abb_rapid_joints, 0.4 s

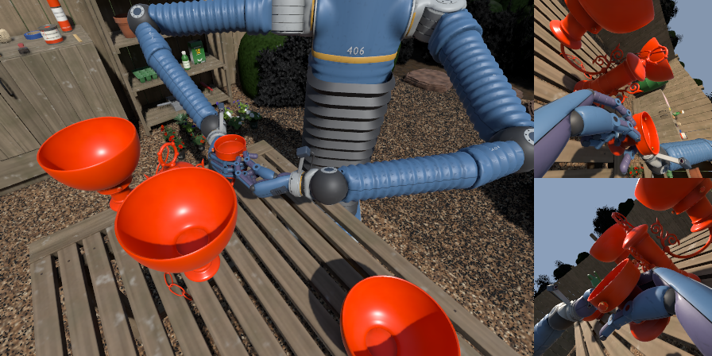R joints 107 84 -141 130 107 37 53, 568 -306 156, 42 91 0, 91 -42 1, 30, tips 14 2 144, 23 51 143, 6 43 138, -10 57 139. L joints 73 18 -85 92 138 -29 41, 592 -297 190, -70 -71 6, -63 66 40, 0, tips 21 -30 144, 26 -52 141, 5 -31 67, -8 -29 61. Torso joints 322. Camera 1111 -133 651, -70 -14 -70, -17 99 -3
T_ROB_R: MoveAbsJ [107.4,83.6,-141.1,130.3,107.4,37.1,52.8], vmax, fine, tool0;
T_ROB_R: g_MoveTo 29.7;
T_ROB_R: Set_thumb [14.3,2.3,144.1];
T_ROB_R: Set_index [22.5,51.4,142.7];
T_ROB_R: Set_middle [5.7,42.7,138.2];
T_ROB_R: Set_ring [-10.5,57.0,139.4];
T_ROB_L: MoveAbsJ [73.2,18.1,-84.7,92.2,138.3,-28.9,40.7], vmax, fine, tool0;
T_ROB_L: g_MoveTo 0.0;
T_ROB_L: Set_thumb [20.6,-30.2,144.2];
T_ROB_L: Set_index [26.2,-51.9,141.4];
T_ROB_L: Set_middle [5.3,-30.6,67.5];
T_ROB_L: Set_ring [-8.5,-28.9,61.0];
Set_torso [321.6];

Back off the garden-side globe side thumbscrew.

T_ROB_R: MoveAbsJ [107.6,83.6,-141.0,130.3,107.7,36.6,53.0], vmax, fine, tool0;
T_ROB_R: g_MoveTo 14.3;
T_ROB_R: Set_thumb [15.8,15.4,146.1];
T_ROB_R: Set_index [20.4,38.9,138.3];
T_ROB_R: Set_middle [5.7,42.6,138.1];
T_ROB_R: Set_ring [-10.8,53.9,138.2];
T_ROB_L: MoveAbsJ [84.8,16.9,-95.0,90.9,140.8,-38.1,72.1], vmax, fine, tool0;
T_ROB_L: Set_thumb [24.1,-26.6,144.6];
T_ROB_L: Set_index [22.4,-46.8,142.2];
T_ROB_L: Set_middle [5.3,-30.2,68.0];
Set_torso [320.8];
